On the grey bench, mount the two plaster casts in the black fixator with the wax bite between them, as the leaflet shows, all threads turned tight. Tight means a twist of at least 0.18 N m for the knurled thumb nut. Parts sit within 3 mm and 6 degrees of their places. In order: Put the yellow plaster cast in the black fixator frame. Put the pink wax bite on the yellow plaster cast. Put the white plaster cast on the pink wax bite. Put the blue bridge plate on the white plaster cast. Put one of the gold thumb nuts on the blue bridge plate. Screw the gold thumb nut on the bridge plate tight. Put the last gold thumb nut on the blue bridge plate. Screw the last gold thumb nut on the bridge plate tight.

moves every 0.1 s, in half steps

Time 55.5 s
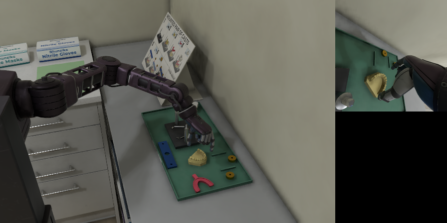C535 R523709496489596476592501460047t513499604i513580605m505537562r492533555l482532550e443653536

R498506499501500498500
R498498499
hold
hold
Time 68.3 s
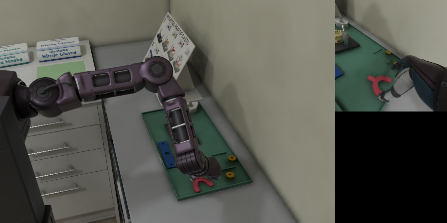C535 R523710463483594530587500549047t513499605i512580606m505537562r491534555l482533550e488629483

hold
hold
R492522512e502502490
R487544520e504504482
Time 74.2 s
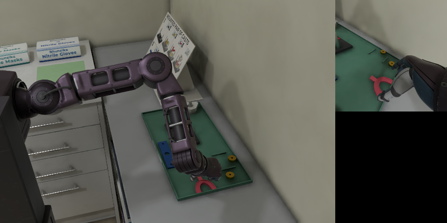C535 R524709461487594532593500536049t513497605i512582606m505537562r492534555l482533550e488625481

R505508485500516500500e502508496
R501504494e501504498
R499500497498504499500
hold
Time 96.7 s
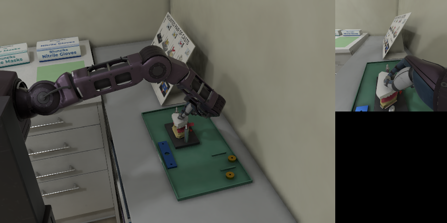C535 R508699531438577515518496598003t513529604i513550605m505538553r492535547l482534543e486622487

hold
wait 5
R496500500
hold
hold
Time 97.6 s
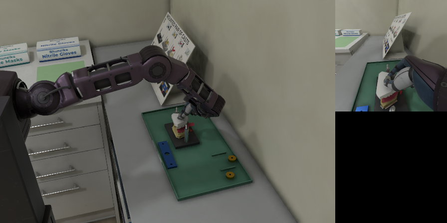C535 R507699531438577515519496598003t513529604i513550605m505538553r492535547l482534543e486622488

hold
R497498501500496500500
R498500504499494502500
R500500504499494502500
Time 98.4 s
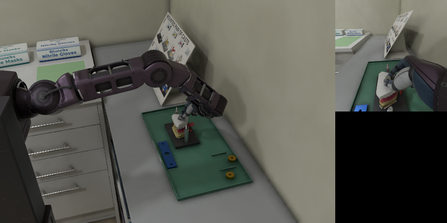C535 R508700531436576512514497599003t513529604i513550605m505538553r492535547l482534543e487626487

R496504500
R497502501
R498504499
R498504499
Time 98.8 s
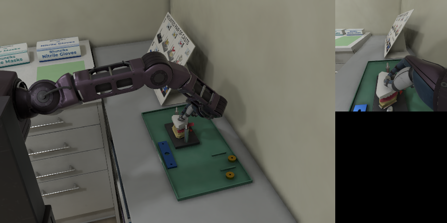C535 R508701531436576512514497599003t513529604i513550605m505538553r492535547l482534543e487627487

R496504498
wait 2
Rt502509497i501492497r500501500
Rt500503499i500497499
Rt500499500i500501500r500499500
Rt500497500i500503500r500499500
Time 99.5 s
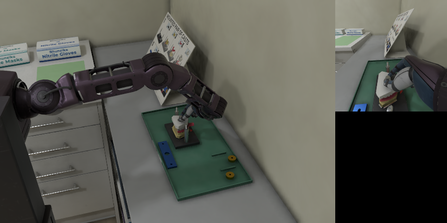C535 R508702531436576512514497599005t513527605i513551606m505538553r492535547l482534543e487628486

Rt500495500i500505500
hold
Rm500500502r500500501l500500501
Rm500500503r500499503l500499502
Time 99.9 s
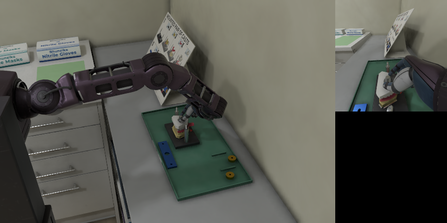C535 R508702531436576512514497599011t513523604i513556606m505538554r492535548l482534543e487628486

Rm500499504r500499506l500499505
Rm500499506
hold
Rm500501503r500500502
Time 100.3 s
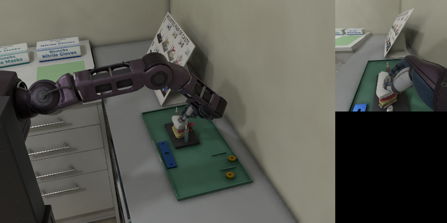C535 R508702531436576512514497599011t513523604i513556606m505537560r492534553l482533548e487628486

Rm500500502r500500502l500500501
Rm500500502l500500501
Rt500505500i500494500r500500502l501499502
hold
Ri500494500m500500501
Rt500504500i501494500
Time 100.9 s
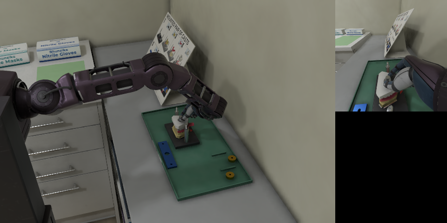C535 R508702531436576512514497599005t513527605i513551606m505537562r492533556l482532550e487628486

Rt499500500i500497500
Rt500505499i501493498m500500499r500500499
Rt501510497i502490496m500500497r500500497l500500498
Rt501512496i502489495
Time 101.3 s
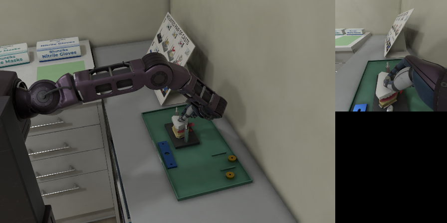C535 R508702531436576512514497599003t513527605i513549606m505537561r492533555l482532549e487628486

Rt501514496i502488496m500500497l501500498
R498496499m500500497r500500498l501501498
R498494499500498500500r500500498
Rt501512496m500500497r500500498l500500498
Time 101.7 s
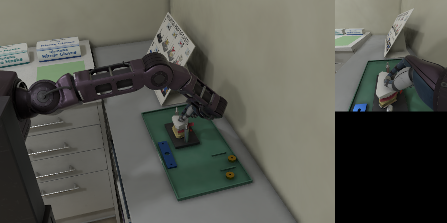C535 R508702531436576511514497599002t513528605i513549606m505537558r492533552l483533547e487628486

R498498499500498500500
R498500499m500500497r500500498l500500498
hold
R496500498
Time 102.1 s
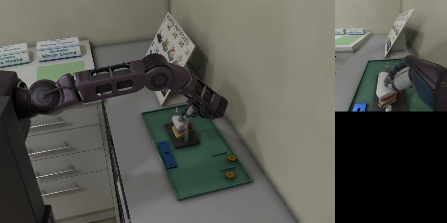C535 R508702531436576511513497599002t513528605i513549606m506537555r492533550l482533545e487628486

Rt502512496m500501498r500501498l500501499
hold
hold
hold
R497498501
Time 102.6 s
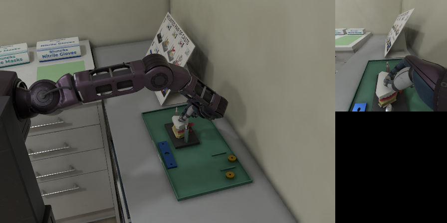C535 R508702531436576511513497599003t513528605i514549606m506538553r492534548l482534544e487629486

R499498502r499501499l500501499
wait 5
Rt501506498i501494498
Rt500499500i500499500
Rt500498500i500502500
Rt500496500i499504500
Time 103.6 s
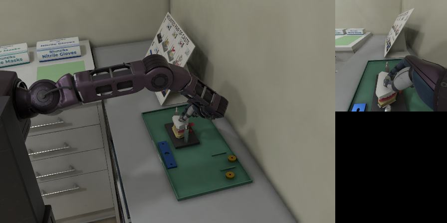C535 R509702531436576511513497599005t513526605i513551606m506538553r491535547l482535543e487629486

Rt500494500i499507499m500500502r500500501l500500501
Rt500496500m500500503l501498502
Rt500499500i500503500m500498505r500499505l500498504
Rm500499506r500499504l500499503
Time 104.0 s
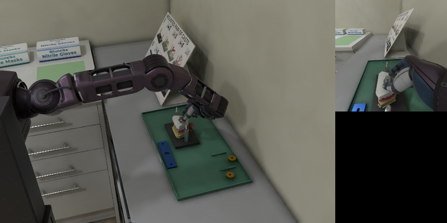C535 R509702531436576511513497599013t513522605i513557605m506537556r491535549l482533545e487629486

Ri500499500l500499503
Rm500500504r500500502l501500504
hold
Rr500500502l500500501
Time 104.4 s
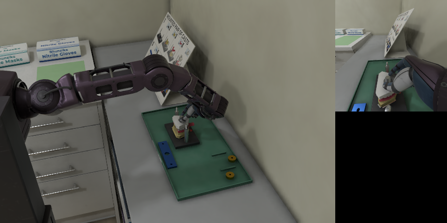C535 R509702531436576511513497599011t513523605i513556605m506536561r491534553l482533550e487629486

Rm500500501r500500502l500500501
R496494498
R496466498
R494436495499498497500t500494500i500505500r500500501
R485436474498490486500t500482500i500517500
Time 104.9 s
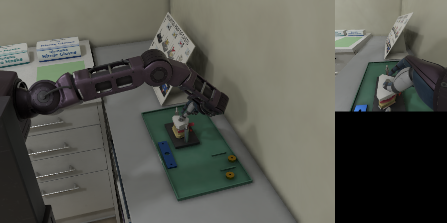C535 R509696531436576511513497599012t513522605i513557605m506536562r491534555l482533550e486623488

R475462447496482474500t500476500i500524500
R471496428497478468500i500519500e482440501
R471518423498476466500e488456492
R471534423498476464500
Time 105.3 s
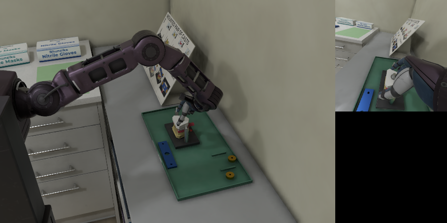C535 R504694519452588502499497600046t513499605i513580606m506536562r491534555l482533550e482610489

R471538423498476464500e491478500
R469540423500476465500e493488506
R467540422502476466500e496498509
R471538428503478469500e499504506
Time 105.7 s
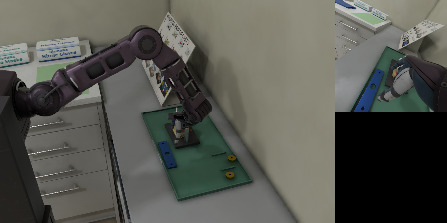C535 R500702503474597497483498599048t513498605i513580606m506536562r491534555l482533550e481606490

R476538437502482470500
R482536457501486478500
R487530475501492487500
R494518489
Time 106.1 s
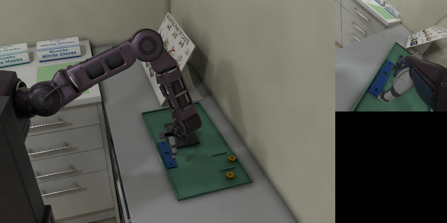C535 R497709494490599497474500596048t513498605i513580606m506536562r491534555l482533550e482608488

hold
R497500501
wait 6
R499500502
hold
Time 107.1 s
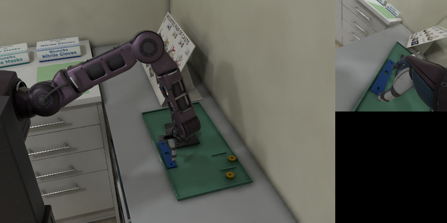C535 R497710493490599497474500596048t513498605i513580606m506536562r491534555l482533550e482609488

hold
hold
R497524501
R495546502500502500500
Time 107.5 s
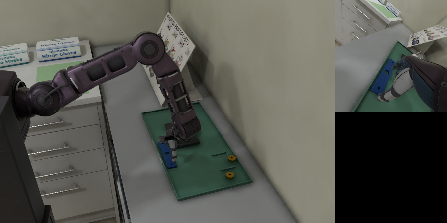C535 R497713493490599497474500596048t513498605i513580606m506536562r491534555l482533550e483610488

R495552502
R497540503
R497526501
R497516501
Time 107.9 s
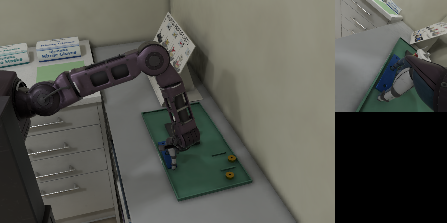C535 R496720494490599497474500597048t513498605i513580606m506536562r491534555l482533550e485617485

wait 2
R497500501
Rt500504500i500497500
hold
Ri500497500
Rt500504500i500497500
Rt500505500i500497500
Ri500497500
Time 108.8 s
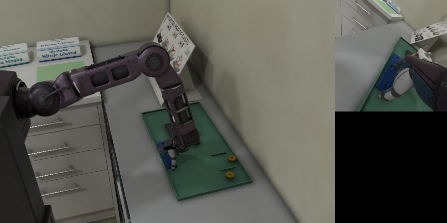C535 R496721494490599497474500597041t513502604i513576606m506536562r491534555l482533550e486617485

Ri500501500
Ri500498500
Rt500507500i500493500m500500498r500500498l500500498
Rt500509500i500491500m500500497l501500498
Rt500510500i500491500r500500497
Rt500511500i501491500m500500497l501500498
Rm500500497r500500498
Rr500500498l500500498
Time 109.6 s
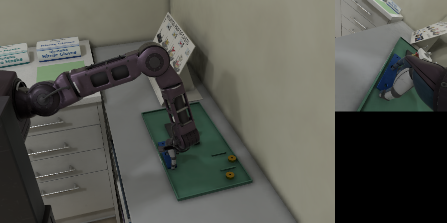C535 R496721494490599497474500597040t513503604i513574605m506536558r492534552l483533547e486617485

Ri500491500m500500497r500500498l500500498
R497498501
R497484501m500500497r500500498l500501498
R499466502
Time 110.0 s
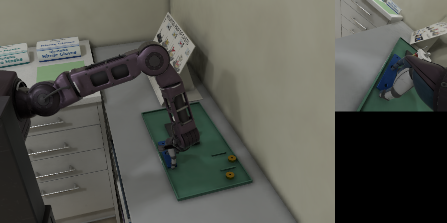C535 R496720494490599497474500597039t513504604i512575605m506536555r492534550l482533545e485617485

R498438499
R498416499m500501499r500501498l500501498
R502400496500508500500
R510402493500518500500
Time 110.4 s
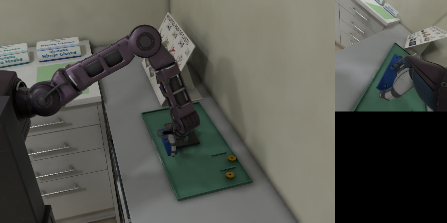C535 R497703493490599498478500597040t513504604i512575605m506537553r492534548l482535543e480606490

R517426486500530500500
R522460481500538500500
R527486479500542500500m500501500r500501499
R527500479500542500500
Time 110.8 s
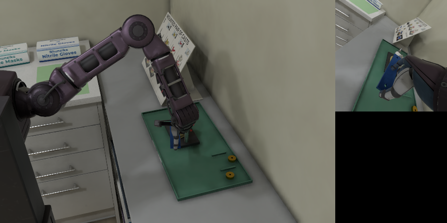C535 R502696490490599500503500600040t513504604i512575605m506538553r492535547l482535543e477599491

R524508480500542500500e511516496
R524514480500542500500e511522500
R524522480500542500500
R524532480500540500500
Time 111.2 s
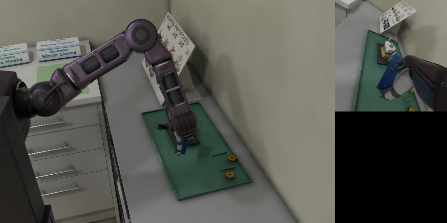C535 R507699486490599503531501595040t513504604i512575605m506538553r492535547l482535543e479603490

R522552481500538500500e524544491
R519572482501534498500e529560489
R511580490501522498500e529566484
R503574497e525558478
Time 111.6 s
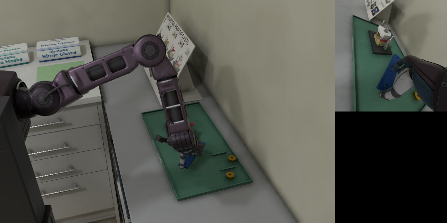C535 R511711483490599505549500587040t513504604i512575605m506538553r492535547l482535543e484613487

R500556500
R497538501
R497522501
R497514501
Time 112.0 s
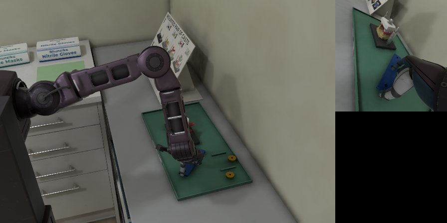C535 R511720483491599505549500587040t513504604i512575605m506538553r492535547l482535543e486619484

R497506501
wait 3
Rt500505500i500495500
Rt501500500i500500501
Rt500498500i500502500
Rt500496500i500504500
Rt500496500
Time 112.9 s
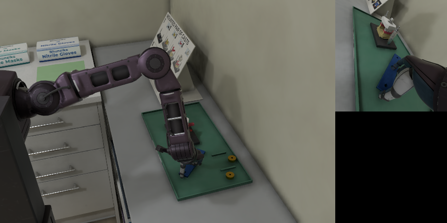C535 R511721483491599505549500587046t513500604i512579605m506538553r492535547l482535543e486620484

Ri500503500
Rm500499504r500499503l501498502
Rm500500505l500498505
Rm500500505r500499506l500499504
Rm500500505l500500502
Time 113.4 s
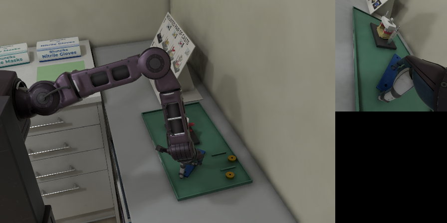C535 R511721483491599505549500587048t513498604i512580605m506538557r492534550l482533546e486620484

Rl501500501
Rm500499504r500500502l500500501
Rr500500502
R497496501500502500500l500500501
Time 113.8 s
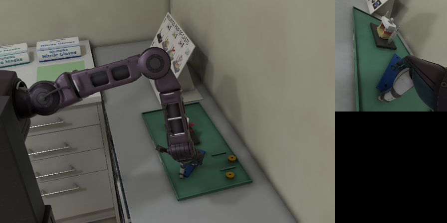C535 R511721483491599505549500587048t513498604i512580605m506537562r492534554l482533548e486620484

R499488502500508500500r500500502l500500501
R500480504500518500500l500500501
R502478505500528500500l500500501
R499484506500536500500t500507500i501495500l501500502
